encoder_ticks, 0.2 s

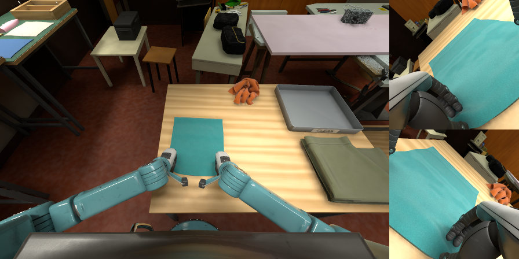R joints 12 23 -53 113 -15 -79 61, 372 -99 737, 0 0 -100, 100 -7 0, 21, tips 15 28 124, 21 63 125, 4 63 125. L joints 23 28 -64 112 -6 -76 65, 386 92 737, 0 0 -100, -100 6 0, 18, tips 15 -30 125, 21 -63 126, 4 -63 125. Torso joints 308. Base. Head 0 55. Camera 139 0 1353, 57 0 -82, 0 -100 0
2183,2305,1448,3337,1877,1150,2746,21,15,28,124,21,63,125,4,63,125,2313,2372,1324,3319,1976,1187,2793,18,15,-30,125,21,-63,126,4,-63,125,308,0,0,2048,2048,2674

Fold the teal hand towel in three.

2186,2305,1449,3330,1882,1154,2744,12,15,32,124,21,58,125,4,58,125,2316,2371,1325,3311,1982,1191,2790,8,15,-36,124,21,-56,125,4,-58,125,308,0,0,2048,2047,2674
